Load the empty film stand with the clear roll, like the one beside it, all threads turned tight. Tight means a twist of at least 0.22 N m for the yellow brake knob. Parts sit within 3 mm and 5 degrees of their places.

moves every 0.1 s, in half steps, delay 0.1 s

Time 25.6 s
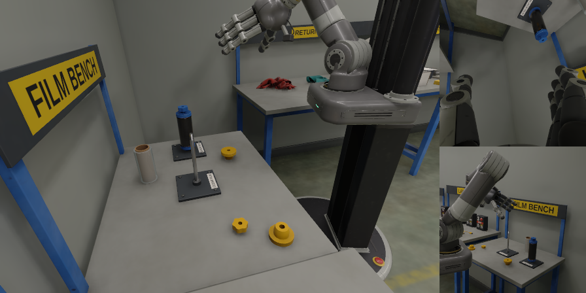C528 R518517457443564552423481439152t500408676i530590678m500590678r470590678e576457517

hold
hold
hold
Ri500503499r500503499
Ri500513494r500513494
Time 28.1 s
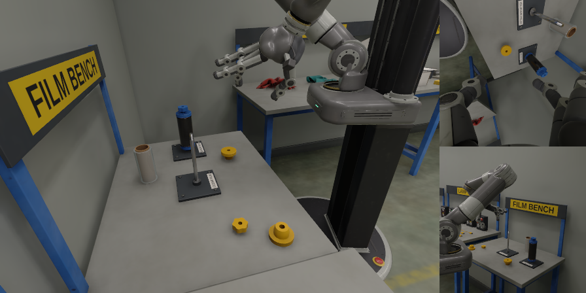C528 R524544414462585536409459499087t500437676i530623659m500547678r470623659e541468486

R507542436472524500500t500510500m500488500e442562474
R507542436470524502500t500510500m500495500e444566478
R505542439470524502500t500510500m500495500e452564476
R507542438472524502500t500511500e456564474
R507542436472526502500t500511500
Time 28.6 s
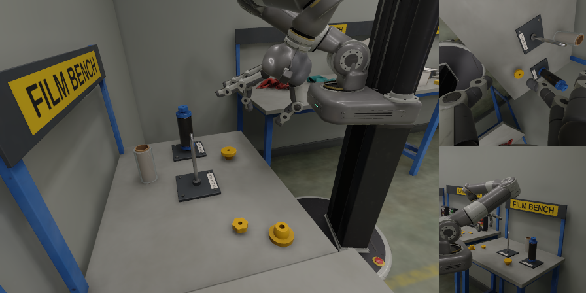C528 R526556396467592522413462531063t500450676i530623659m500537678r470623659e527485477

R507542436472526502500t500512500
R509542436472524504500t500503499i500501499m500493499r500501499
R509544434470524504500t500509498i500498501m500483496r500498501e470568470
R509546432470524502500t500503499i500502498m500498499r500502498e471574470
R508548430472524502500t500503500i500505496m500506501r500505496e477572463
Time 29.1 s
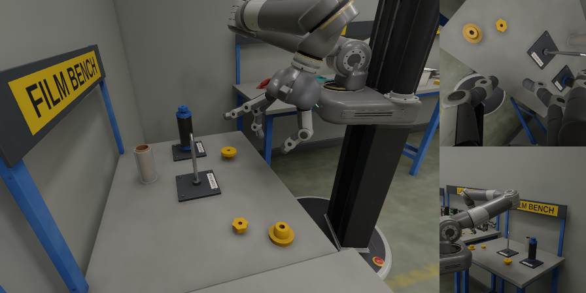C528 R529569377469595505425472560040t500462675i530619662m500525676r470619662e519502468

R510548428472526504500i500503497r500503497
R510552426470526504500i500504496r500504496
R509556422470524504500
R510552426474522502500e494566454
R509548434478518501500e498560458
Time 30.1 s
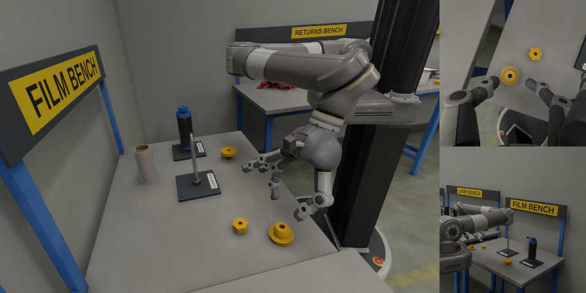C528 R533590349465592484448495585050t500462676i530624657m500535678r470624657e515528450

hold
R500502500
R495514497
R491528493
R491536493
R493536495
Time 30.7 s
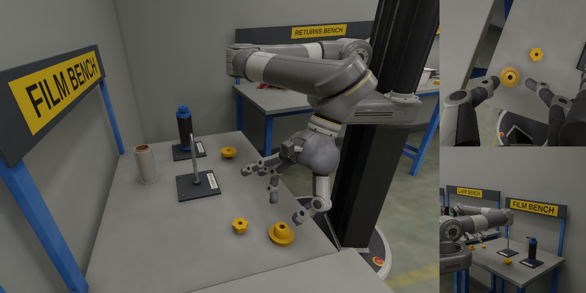C528 R531595349465592484448494585050t500462676i530624657m500535678r470624657e515531450

R498540498
R500544500
R500540500e500502498
R500532500t500504500m500496500
R500518500t500512500m500488500
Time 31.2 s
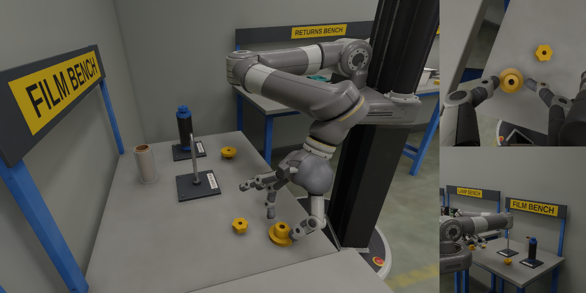C528 R531606348464592484448494585050t500462676i530624657m500535678r470624657e516534449

Rm500488500
R500500502t500508500m500494500
Rt500503499i500499501m500494498r500499501
Rt500507497i500494505m500486495r500494505
Rt500512496i500493506m500479492r500493506
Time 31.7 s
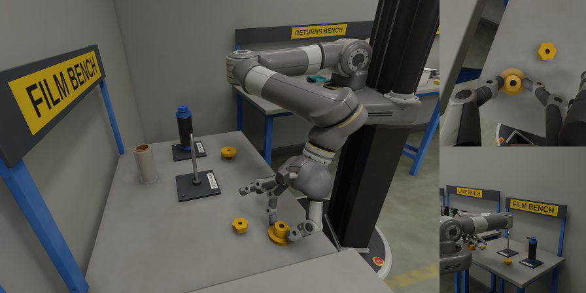C528 R531607348465592484448495585033t500471676i530624657m500527678r470624657e515534449

R500500500i500492506r500492506
Rt500513496i500492506m500480493r500492506
R500498500i500492506r500492506
R500488500i500492505r500492505
R499478504i500492505r500492505
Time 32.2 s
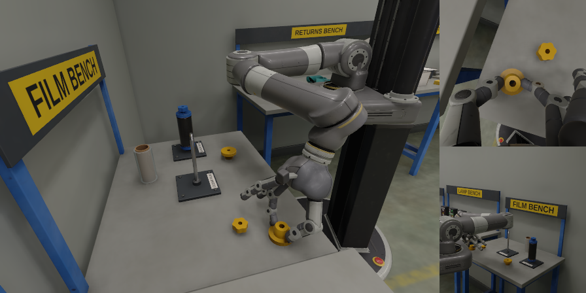C528 R531607348465592484448495585030t500471675i530612666m500525677r470612666e515534449

R486472516i500492505r500492505
R472468528500502500500i500492505r500492505
R456458543i500492505r500492505
R447448554500502500500i500492504r500492504
R444440558500502500500
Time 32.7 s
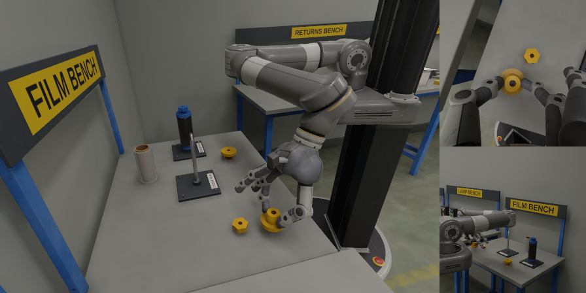C528 R523598355464592484449495586030t500471675i530600674m500525677r470600674e514527461

R443438556500504500500e502470568
R447434554500504500500i500497501r500497501e505470564
R449430552e508464559
R450424547500504500500e510462555
R454422545e513460547
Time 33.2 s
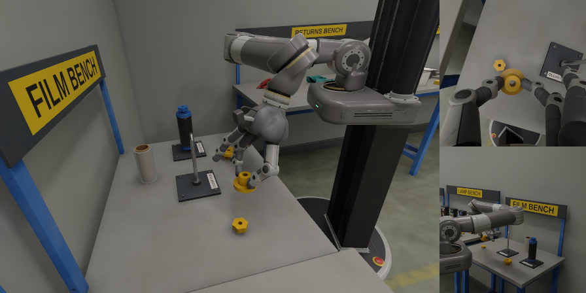C528 R509581369464592485450495587030t500471675i530595676m500525677r470595676e515520476

R456422545502504500500e514460542
R454422545
R446434550500504500500
R440448559
R435464566500502502500
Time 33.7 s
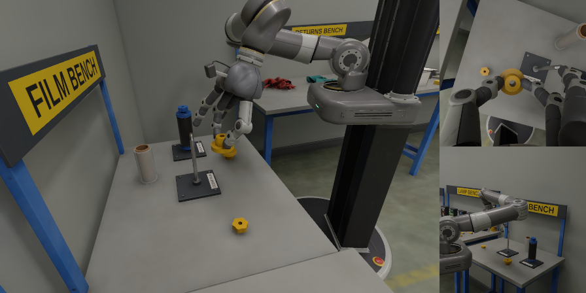C528 R494559383464592486454495589030t500471675i530594676m500525677r470594676e520509493

R431478568500502502500e518500554
R434492564500504500500e515508548
R443500556e512512539
R463508540e508510527
R481510521
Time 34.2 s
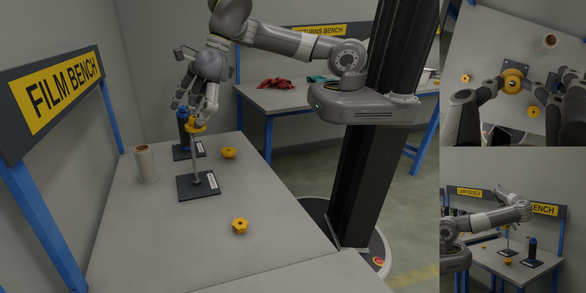C528 R477556400463592486455495589030t500471675i530594676m500525677r470594676e524510505

R491508507
hold
hold
hold
R502510498
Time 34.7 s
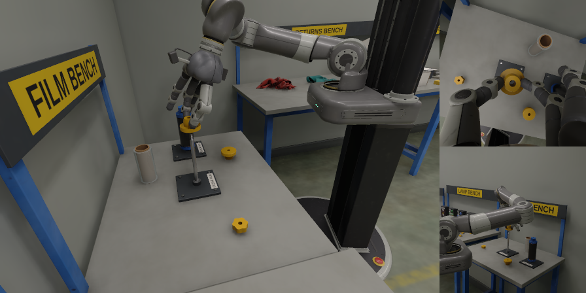C528 R475557402463592487456495589030t500471675i530594676m500525677r470594676e524511505

R501524496
R501530496
R500530498
R500530500
R500534500
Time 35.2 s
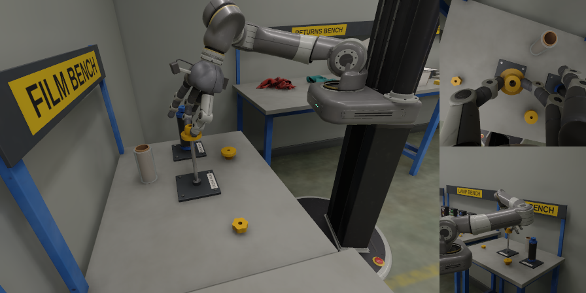C528 R476565401463592487456495589030t500471675i530594676m500525677r470594676e523514506

R500544500e497530507
R500554502499500504500e497540508
R502556502495500511500e500548516
R502554502492500515500
R503548504489500520500
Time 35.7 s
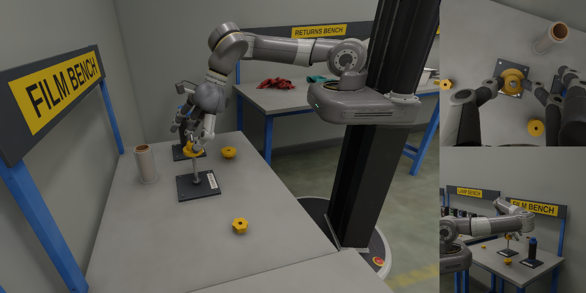C528 R476579401457589484456495590030t500471675i530594676m500525677r470594676e523525509

R505544503489500520500
R504542501491500520500e512528525
R502544502491500520500t500514496m500482494e513508522
R502546502489500520500e513502522
R502548502491500520500t500511496m500485495
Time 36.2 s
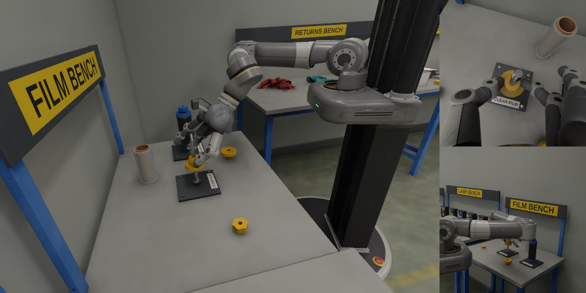C528 R476591401441577475457496590029t500472675i530594676m500525677r470594676e526532516

R502544502494500513500t500509497m500487496e506516511
R502546502495500507500t500508498m500489497
R502536500t500506498m500491497e498498498
R500528500t500504499m500495499e495480493
Rt500501500m500498500e497482494
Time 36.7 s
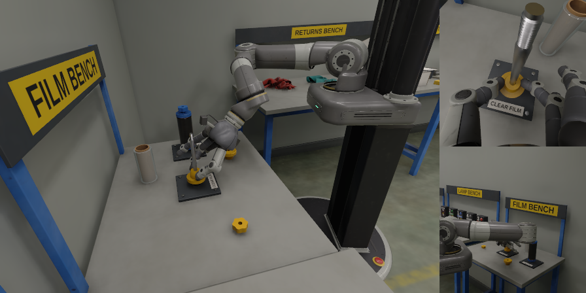C528 R476602401436572472457496590030t500472675i530594676m500525678r470594676e527533517

R500504502500500500500t500499500m500501500
Rt500498500m500501500
Rt500497500m500503500
Rt500496500m500504500
Rt500491500i500514493m500508500r500514493
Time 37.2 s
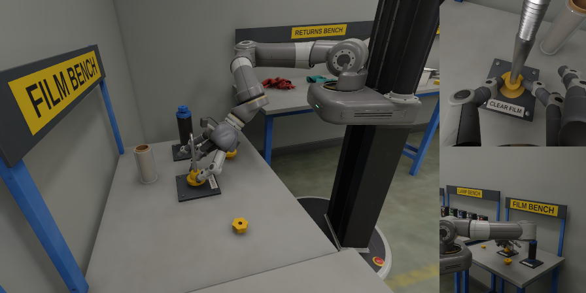C528 R476602401436572472457496590036t500469676i530594676m500529678r470594676e527532517

Ri500517491r500517491
Rt500495500i500521488r500521488
Ri500517488r500517488
R504496501t500494500i500513490m500506500r500513490
R513486506t500488500i500508493m500512500r500508493
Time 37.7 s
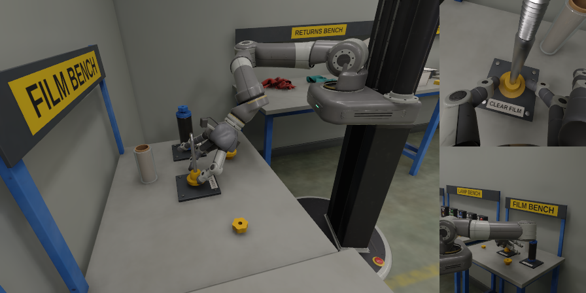C528 R477602401436572473457496590051t500462676i530620661m500536678r470620661e527532517

R517474508i500505496r500505496
R509458505501502496500m500508500
R490440501503506490500i500501499r500501499
R469422494504508485500
R451414493506508483500
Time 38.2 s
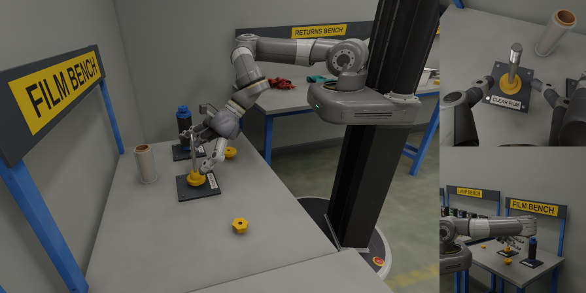C528 R476588402440576476460497592073t500451676i530623659m500547678r470623659e527523516

R431422496505508481500i500503497r500503497
R414440504503508481500
R401460516504508483500e488486469
R397476527504506485500e485496468
R398490535504506487500e486502470
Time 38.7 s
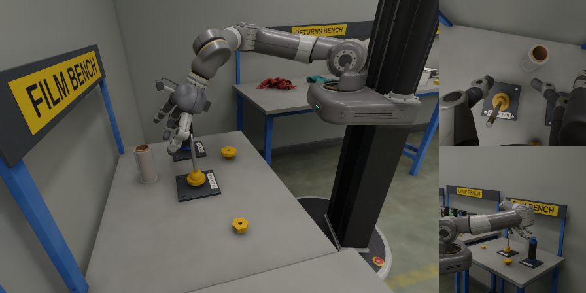C528 R452574405452586484467499594073t500451676i530622659m500547678r470622659e524515507

R405500540503506490500e486506472
R420510537501504494500e489510479
R444516530502504498500e492512487
R470520516
R489518506
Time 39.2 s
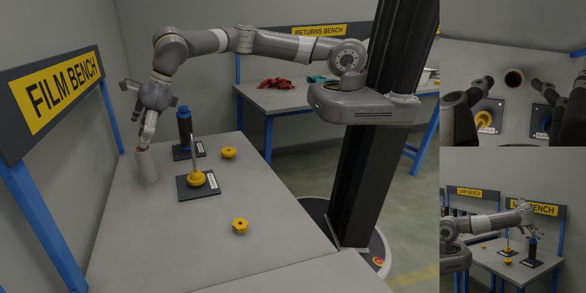C528 R434577413458590487470500595073t500451676i530622659m500547678r470622659e521517502

R498512502500500500500
hold
hold
R500512500
R500524500
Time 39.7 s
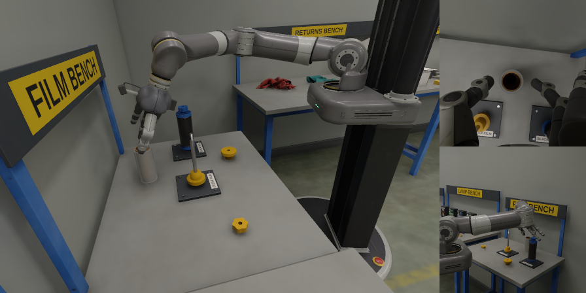C528 R434579413458590487470500595073t500451676i530622659m500547678r470622659e521519502

R500534498
R500536498t500504500i500503498m500496500r500503498
R500532500t500512500m500488500
R500524502m500488500
R500512500t500512500m500488500
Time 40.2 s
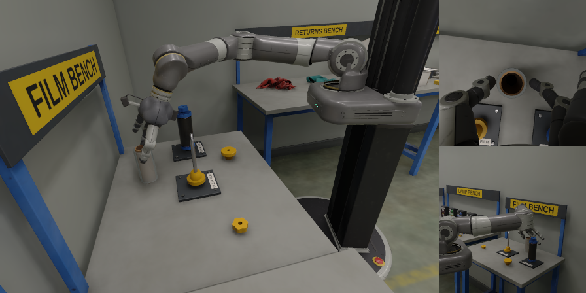C528 R433588413458590487470500595057t500458676i530624657m500539678r470624657e520523502

R500504500t500503500i500500501m500496499r500500501
Rt500505499i500495504m500490498r500495504
Rt500509498i500493506m500483496r500493506
Rt500511497i500490508m500482495r500490508
Rt500513497i500493505m500481495r500493505
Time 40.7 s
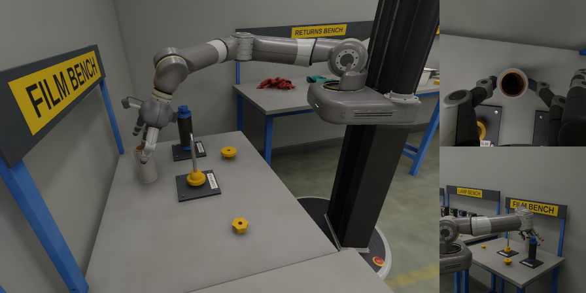C528 R433589413458590487470500595051t500461676i530615666m500535678r470615666e520523502

R500496500i500495503r500495503e500508502
R500480500i500498501r500498501
R504460499i500501499r500501499
R516432496
R527412492
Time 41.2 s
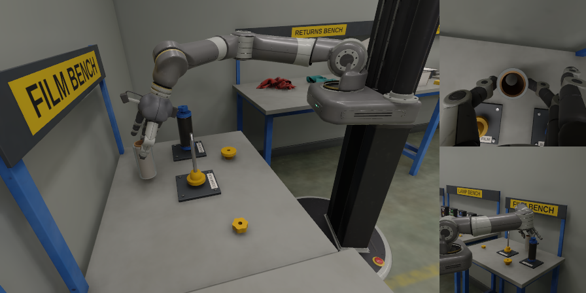C528 R435580413458590487470500595051t500461676i530603673m500535678r470603673e521519503

R541404488500498500500e513448506
R551406487
R549406487500498500500
R543402488500498500500
R547406487500496498500e518448497
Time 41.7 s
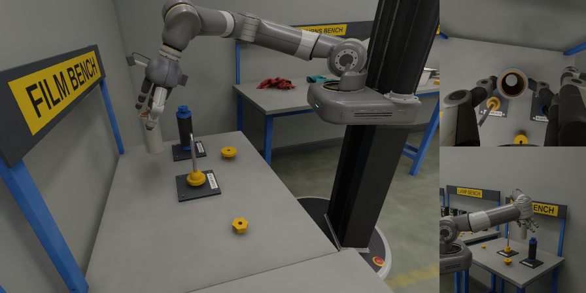C528 R447554409457589486469500595051t500461676i530603673m500535678r470603673e526503504

R556414484e518454499
R572428480500496500500e521456503
R585446476500494500500e521462505
R587470476e517474508
R581488476500496498500e511484505
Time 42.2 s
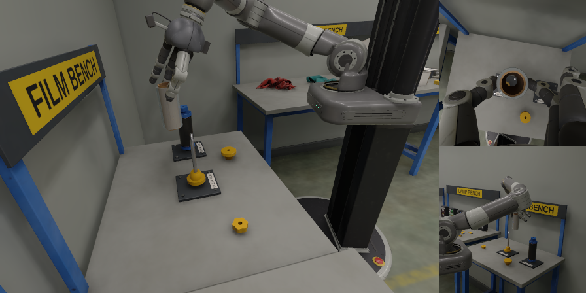C528 R467537404458589484465500594051t500461676i530603673m500535678r470603673e531492506

R556502482e505494503
R531512492e500500502
R512510496e498504502
hold
hold
